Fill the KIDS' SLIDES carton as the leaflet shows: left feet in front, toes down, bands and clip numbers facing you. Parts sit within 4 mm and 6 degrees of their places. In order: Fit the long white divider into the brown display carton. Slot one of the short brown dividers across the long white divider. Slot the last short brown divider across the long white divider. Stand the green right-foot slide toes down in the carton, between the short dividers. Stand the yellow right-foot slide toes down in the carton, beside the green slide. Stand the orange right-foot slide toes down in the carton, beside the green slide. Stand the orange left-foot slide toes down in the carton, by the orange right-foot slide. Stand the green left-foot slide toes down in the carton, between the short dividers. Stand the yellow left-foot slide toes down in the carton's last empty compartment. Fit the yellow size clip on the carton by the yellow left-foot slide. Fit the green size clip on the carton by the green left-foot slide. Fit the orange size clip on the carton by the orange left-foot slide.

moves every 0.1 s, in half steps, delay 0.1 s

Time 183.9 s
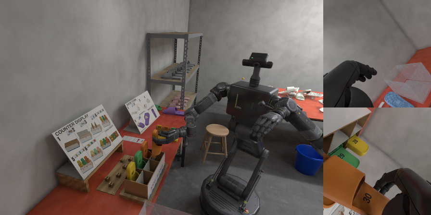C524 R493653489405503530470501405044t516517624i523577625m506576625r490538559l478542551e561653574 L608609427454582467567557548096t515512623i521394624m504394625r487393622l472396602e707632440

R500572503501500502500
R499572506
R498566504
R498556504
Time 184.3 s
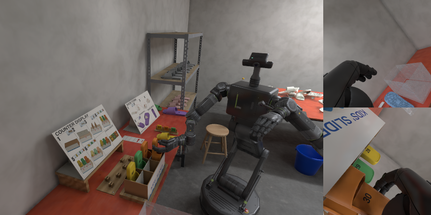C524 R493668489405502530470501405044t516517624i523577625m506576625r490538559l478542551e565658573 L608609427454582467567557548096t515512623i521394624m504394625r487393622l472396602e707632440

R498540504
R501526504
R500512503
R501506502
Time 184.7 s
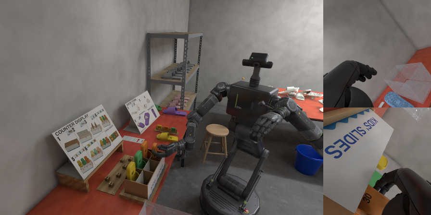C524 R492675489405502530470501405044t516517624i523577625m506576625r490538559l478542551e567659572 L608609427454582467567557548096t515512623i521394624m504394625r487393622l472396602e707632440

hold
R500500503
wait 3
Rt501514498i499493499m500494499
Rt501500500i500499500m500499500
